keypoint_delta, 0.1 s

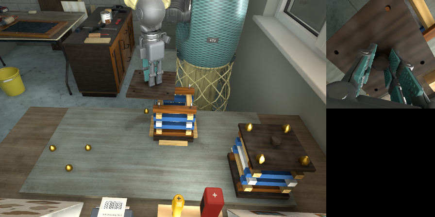R -38 410 628, 0 100 0, 51 0 -86, 27. Base. Camera 1514, 0 67 74, 100 0 0

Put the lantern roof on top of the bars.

R553495499513500476487499521 B500500500
